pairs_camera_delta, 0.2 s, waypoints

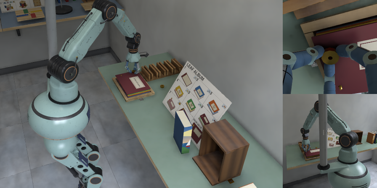R -52 -154 2077, 0 79 61, -36 57 -74, 21, tips 0 -19 146, 17 9 146, -16 8 146. Base. Camera 1198, 0 -79 -61

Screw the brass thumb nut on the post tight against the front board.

position x=+0 y=-2 z=-1 rotation rx=+0.0 ry=-36.7 rz=-28.5 grip=+14 thumb thumb_x=+0 thumb_y=-7 thumb_z=+0 index index_x=+6 index_y=+3 index_z=+0 middle middle_x=-6 middle_y=+5 middle_z=+0 | base forward=+0 left=+0 turn_left=+0.0
